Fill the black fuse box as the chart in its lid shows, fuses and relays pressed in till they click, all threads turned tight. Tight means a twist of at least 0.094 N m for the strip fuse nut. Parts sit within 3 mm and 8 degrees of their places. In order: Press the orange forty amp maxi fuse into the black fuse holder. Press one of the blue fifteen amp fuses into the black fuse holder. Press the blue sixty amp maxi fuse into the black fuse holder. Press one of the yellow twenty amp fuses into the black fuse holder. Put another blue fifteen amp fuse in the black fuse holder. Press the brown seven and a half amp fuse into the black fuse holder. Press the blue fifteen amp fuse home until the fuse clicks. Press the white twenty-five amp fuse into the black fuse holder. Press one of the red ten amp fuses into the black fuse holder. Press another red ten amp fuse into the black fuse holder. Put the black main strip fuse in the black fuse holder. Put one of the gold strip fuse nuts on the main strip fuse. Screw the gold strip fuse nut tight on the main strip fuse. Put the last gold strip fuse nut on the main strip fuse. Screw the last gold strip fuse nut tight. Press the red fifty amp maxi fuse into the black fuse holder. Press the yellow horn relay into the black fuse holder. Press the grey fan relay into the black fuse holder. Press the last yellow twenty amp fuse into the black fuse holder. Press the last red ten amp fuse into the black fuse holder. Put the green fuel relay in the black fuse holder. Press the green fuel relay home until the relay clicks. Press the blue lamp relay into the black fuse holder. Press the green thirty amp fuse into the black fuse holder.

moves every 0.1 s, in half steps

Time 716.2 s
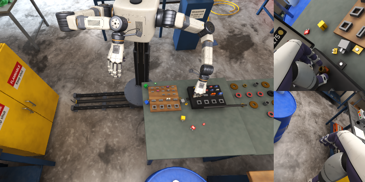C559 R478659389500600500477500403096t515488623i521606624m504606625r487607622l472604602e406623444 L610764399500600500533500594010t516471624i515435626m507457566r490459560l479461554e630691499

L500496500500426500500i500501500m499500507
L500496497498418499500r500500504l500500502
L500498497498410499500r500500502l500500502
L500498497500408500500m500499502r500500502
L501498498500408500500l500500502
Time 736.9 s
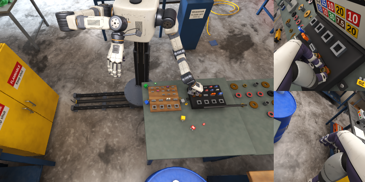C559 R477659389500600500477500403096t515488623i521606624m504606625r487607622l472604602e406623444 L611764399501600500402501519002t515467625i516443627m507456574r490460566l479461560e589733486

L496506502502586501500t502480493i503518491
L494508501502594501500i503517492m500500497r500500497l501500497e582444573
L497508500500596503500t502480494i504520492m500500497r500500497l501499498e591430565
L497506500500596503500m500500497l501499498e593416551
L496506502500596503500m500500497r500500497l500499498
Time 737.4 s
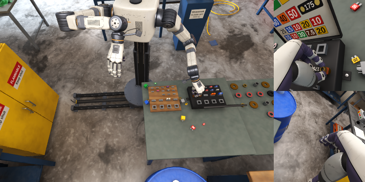C559 R477659389500600500477500403096t515488623i521606624m504606625r487607622l472604602e406623444 L611764399501600501448500585000t512463624i522443626m507456569r490460561l479460555e610718503

L497504500500596503500
L497504500499594502500t510483494i496519491m500500497r500499497l500500498
L496504502499584502500t513484494i496519491m500500497l500499498
L499502502502576501500
L502504501502566501500t515483494i499520492m500500497r500499498l500499498e543414445
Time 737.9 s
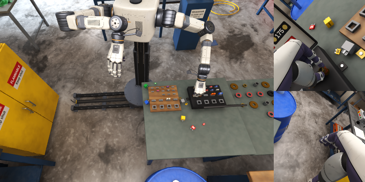C559 R477659389500600500477500403096t515488623i521606624m504606625r487607622l472604602e406623444 L610764399501600500524499597000t511464624i516443626m507456565r490459558l478459552e632687497

L502504501500556500500i504519493m500499498e513474469
L500502503499546502500t507480493
L496502505499528502500t504480493i500521491r499499499
L496502505500512500500t502487496i499515494r500499500
Lt499497499i499503499r500500501
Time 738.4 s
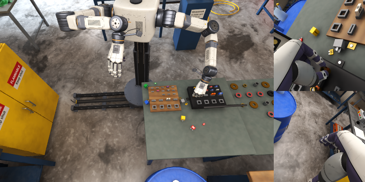C559 R478659389500600500477500403096t515488623i521606624m504606625r487607622l472604602e406623444 L611764399501600499555500584001t518465625i521443627m507455563r490458556l478458551e634684493

L497504503502500501500t499502500i499499500r500501500
L497502503502498501500t500504500i501497500
L499502502500490500500t500506500i500493500m500501501r500500501l500500501
L500498500500470500500t499506500i499492499m500501505r500501504l500501504e492516525
L499498502500450500500t498502500i497495499m500500506l500501503e477546543
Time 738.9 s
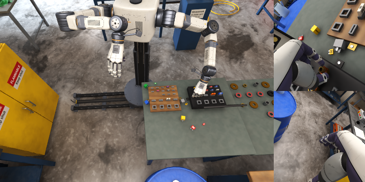C559 R478659389500600500477500403096t515488623i521606624m504606625r487607622l472604602e406623444 L610765399500600500546500589010t517471625i520436627m507456565r490459558l478459552e633685494

L499498502500436500500i497499499m500500506r500501507l501502505e457580555
L498496499500428500500i497502499m500500506l500501503
L501496498498420499500r500500504l500500503e426608539
L503496497500414497500r500500502l500500502
L501498498501408498500m499500502
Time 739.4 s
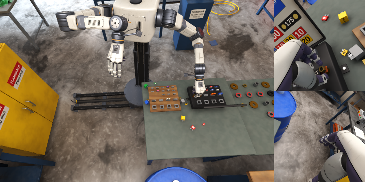C559 R478659389500600500477500403096t515488623i521606624m504606625r487607622l472604602e406623444 L610764400500600500480500598010t516471625i516435625m507456573r490460565l478460558e616710505

L500498497501408498500i499500500r500500501
L498500499501408498500l501500501
L500500500501408498500
L500502500501408498500
L501502498501408498500l500501501
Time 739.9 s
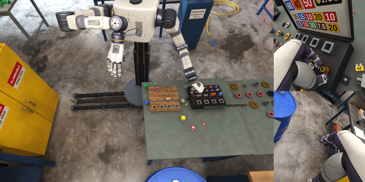C559 R478659389500600500477500403096t515488623i521606624m504606625r487607622l472604602e406623444 L610764400499600500413499549010t516471625i515435625m506456574r490460566l479460559e592731494

L498502499501422498500e438528430
L500502500501440498500
L502502501503464500500
hold
hold
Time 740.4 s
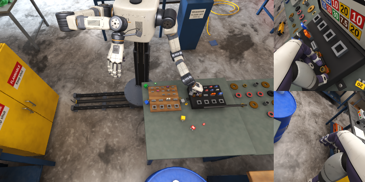C559 R478659389500600500477500403096t515488623i521606624m504606625r487607622l472604602e406623444 L610764399499600500400499505010t516471625i515435625m506456574r490460566l479461560e582736482

L500500500500500500500
hold
hold
L498504499500504500500
L500508497498510499500t499496499i500502500
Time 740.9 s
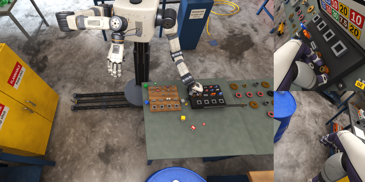C559 R477659389500600500477500403096t515488623i521606624m504606625r487607622l472604602e406623444 L610764399500600500400500506010t516471625i515435625m506456574r490460566l479461560e582736482

L500508500498510499500t499494499i500504500
hold
L500508500502502501500t500496500i500504500
L498508499502504501500t500501500i500505500
L498508499502522501500t500502500i501505500
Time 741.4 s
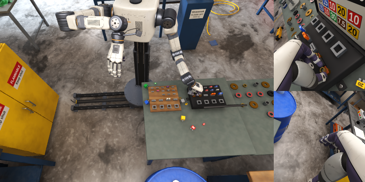C559 R477659389500600500477500403096t515488623i521606624m504606625r487607622l472604602e406623444 L610764399501600499401501512004t515467624i515439626m506456574r490460566l479461560e583736483

L498508499500548503500i501506500
L500508500500574503500i501507500e565470569
L499508502502596501500t501498500i501503499e587452580
L497510500502608501500t501492498i502508497m500500498r500500499l500499499e601432579
L497510500500610503500t501485496i502514494m501500497r500500497l501500497e607414563
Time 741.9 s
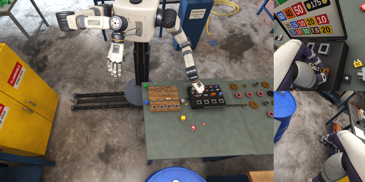C559 R478659389500600500477500403096t515488623i521606624m504606625r487607622l472604602e406623444 L611764399501600500438501578003t515467624i516442626m506456573r490460566l479461559e600726499

L496508502500610503500t501483494i503517493l501500497e613394542
L496506502500608503500m500500497r500500497l501500497
L499504502500598503500t503484495i503517493m500500497r500500497l501500497
L500504503500586503500m500500497r500500497
L500504503500578500500t505485495m500500497r500500497l500500498e565392450
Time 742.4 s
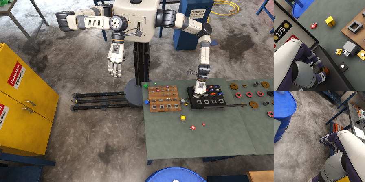C559 R478659389500600500477500403096t515488623i521606624m504606625r487607622l472604602e406623444 L610765399500600500522500598001t513465624i516443625m507456569r491460561l480461555e628695501

L500504503500568500500
L502504501502556501500t505484495i503516494m500500497r500499497l500500498
L502504501502538501500
L500504503499520502500t501486495i502514495m500500498
Lt499494498i500506498m500500501r500500501
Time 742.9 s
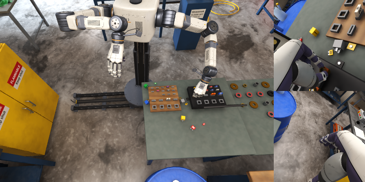C559 R478659389500600500477500403096t515488623i521606624m504606625r487607622l472604602e406623444 L610765399500600500555501584001t517466624i516443625m507456565r491459558l479461553e633685493

L499504502500500500500t498501500i500499500l500500501
Lt499503500i500498500r500501501
L502502501501496498500t499504500i500496500
L502500501500478500500
L500498500500456500500t499503500
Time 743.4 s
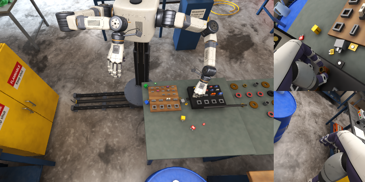C559 R478659389500600500477500403096t515488623i521606624m504606625r487607622l472604602e406623444 L610765399500600500544500590007t516470624i516439625m507456567r491460559l479461553e633685494

L499498502500442500500t499501500i499498500m500500501r500500501l500500501e480540540
L497496500500436500500i499498500m500501503r500500502l500500503e455584554
L498496499500430500500m500501505r499499505l500500503
L501496498498422499500m500500505l500500503
L501498498498412499500i500499500m500500502r500499503l500500503
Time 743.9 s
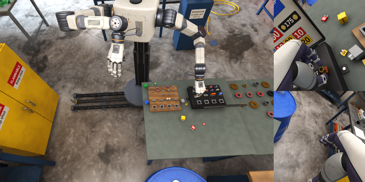C559 R478659389500600500477500403096t515488623i521606624m504606625r487607622l472604602e406623444 L610764399500600500481500598009t515471624i515436626m507457572r490460563l478461557e621704504

L500500497500408500500m500500502r500500502
L500500497501408498500r500500502
L501500498501408498500l501500501
L500500500501408498500
L500502500501406498500m499500501e420556428
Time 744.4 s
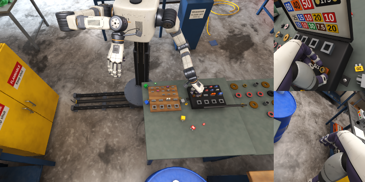C559 R478659389500600500477500403096t515488623i521606624m504606625r487607622l472604602e406623444 L610764399499600499414500550009t515471624i515436625m507457573r490460566l479461559e596728497

L498502499501410498500
L500502500503428500500
L500502500503450500500
L502502501503474500500
hold
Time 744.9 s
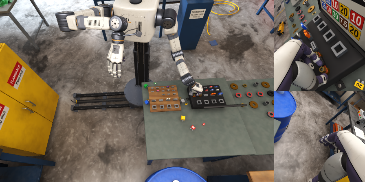C559 R477659389500600500477500403096t515488623i521606624m504606625r487607622l472604602e406623444 L610764399500600500400500504009t515471624i515436625m506457574r490459566l479461559e583735482

hold
hold
hold
L500502500500502500500
L500502500500512500500
L500502500500524500500i499499500
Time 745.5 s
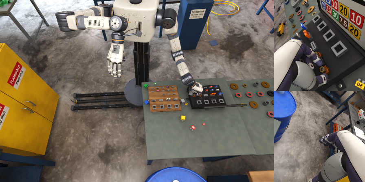C559 R477659389500600500477500403096t515488623i521606624m504606625r487607622l472604602e406623444 L610764399500600500400500507009t515471624i515436625m506457574r490459566l479461559e584735483

L501502498500540500500e536486538
L501504498499554502500
L500504500499562502500
L499506502499564502500
L500506500500564500500
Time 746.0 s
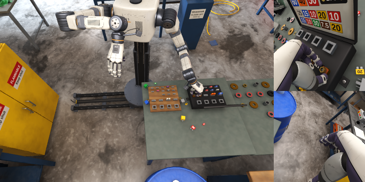C559 R478659389500600500477500403096t515488623i521606624m504606625r487607622l472604602e406623444 L610764399500600500415500553009t515471624i515436625m506457574r490459566l479461559e595729495

L500506500502560501500e559458541
L500506500500546503500
L500506500499530502500t500496500i500504500
L501502498499516502500i500501500
L500500500500506500500i500499500
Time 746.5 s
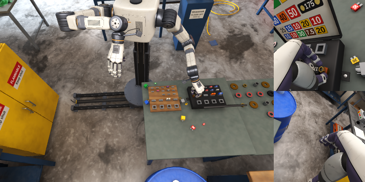C559 R478659389500600500477500403096t515488623i521606624m504606625r487607622l472604602e406623444 L610765399500600500440500580006t515468624i515437626m506457574r490460566l479461559e605722502

L500500500500502500500t500497500
L500500500500506500500t500497500i500499500
L501500498500528500500t500497500
L501500498500554500500t500497500
L502500501500578500500t500498499i500503499
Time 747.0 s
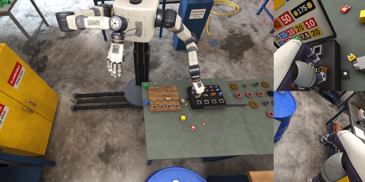C559 R477659389500600500477500403096t515488623i521606624m504606625r487607622l472604602e406623444 L610765399500600500458500591004t515465624i515436625m506457574r490460566l479461559e611716504

L502502501500592500500t500493498i501509498m500500498r500500498l500500498
L503500500499588502500t501487496i502514496m501500497r500500497l500500497
L503498497500578503500t500485494i502514495m500500497l501500497
L503500497500570503500t500485494i502514495m500500497r500500497l501499497
L503500497500562500500m500500497r500500497
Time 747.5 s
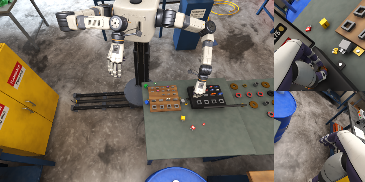C559 R478659389500600500477500403096t515488623i521606624m504606625r487607622l472604602e406623444 L610765400499600501532499595000t517462623i516441624m506457571r490460562l479461556e633686496

L503498497498552499500m500500497l500500498
L503498497499534502500m500500497r500500497l500500498
L503498497499514502500t499489496i502509497
Lt499496499i500503499m500500501r500499500l500499500
L501498496500498500500t500501500i500499500r500500502l500500501
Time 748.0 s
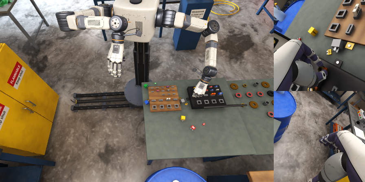C559 R478659389500600500477500403096t515488623i521606624m504606625r487607622l472604602e406623444 L610765400500600500555500584000t518463624i516440624m506457568r490460559l479460553e634684492

Lt500502500i500498500
L500498497500492500500
L501498498500474500500i500499500e497506516
L500498500500454500500i499501500e487526534
L499498502500440500500e466566553
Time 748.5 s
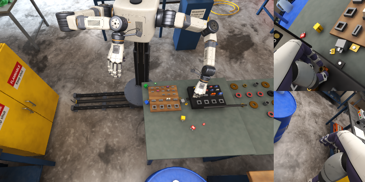C559 R478659389500600500477500403096t515488623i521606624m504606625r487607622l472604602e406623444 L610765399500600501538499592003t518466624i516438624m506456569r490460561l479460554e633686495

L499498502500432500500t499498499i500502500e450592554
L500498500500424500500
L501496498498416499500t500499500
L501496498500412497500i500502499
L500500497501408498500i500502499
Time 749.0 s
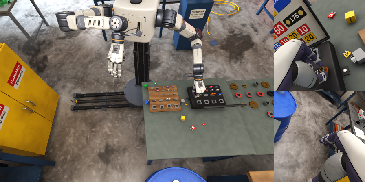C559 R478659389500600500477500403096t515488623i521606624m504606625r487607622l472604602e406623444 L610764399499600500468500595003t517466624i516439625m506456569r490460561l479460554e615712505

L500500497501408498500
L500500500501408498500i500502499
L500502500501408498500
L500504500501408498500
L500502500501416498500
